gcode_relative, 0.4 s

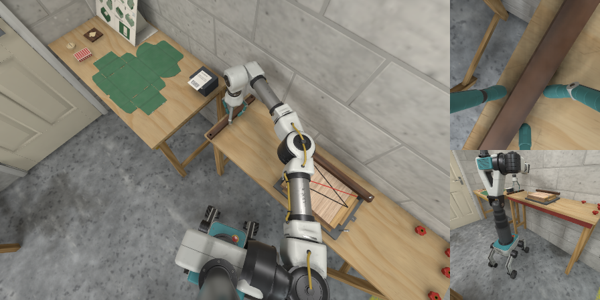R 644 166 838, 0 0 -100, -42 -91 0, 51, tips 0 -32 200, 28 16 199, -28 16 199. Base. Head 20 69. Camera 111 17 1784, 34 12 -93, 34 -94 0

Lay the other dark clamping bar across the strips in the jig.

G91 G1 X0.0 Y0.0 Z0.0 A0.0 B0.0 C0.0 S27.9
M100 (thumb) 0.0 31.5 -4.2
M100 (index) -3.4 -2.2 0.0
M100 (middle) 3.6 -2.0 0.0
